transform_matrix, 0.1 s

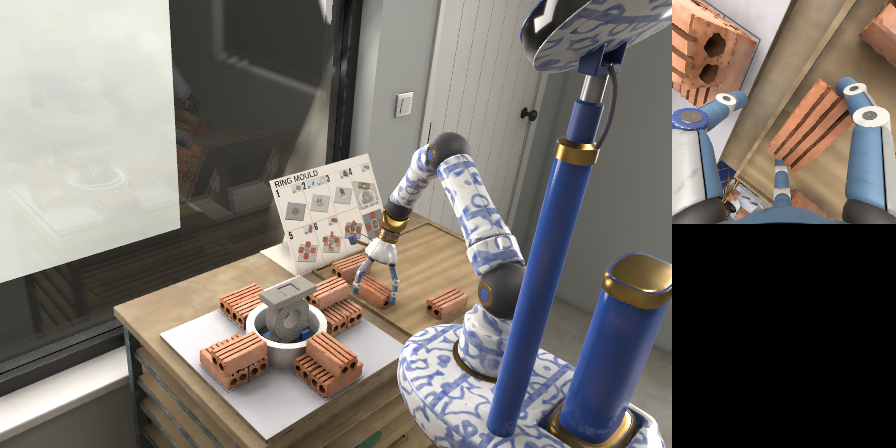R 522 -133 53, 1 34 -94, 0 -94 -34, 116, tips 0 -54 147, 65 33 149, -64 32 149. Base. Camera -384 961 984, 62 -64 -46, -69 -72 7
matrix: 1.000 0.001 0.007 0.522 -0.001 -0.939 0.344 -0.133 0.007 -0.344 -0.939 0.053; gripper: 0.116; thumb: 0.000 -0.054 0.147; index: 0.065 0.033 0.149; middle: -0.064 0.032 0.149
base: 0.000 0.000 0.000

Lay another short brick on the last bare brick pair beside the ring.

matrix: 1.000 0.002 0.006 0.522 -0.001 -0.939 0.344 -0.133 0.006 -0.344 -0.939 0.054; gripper: 0.101; index: 0.046 0.029 0.152; middle: -0.045 0.030 0.152
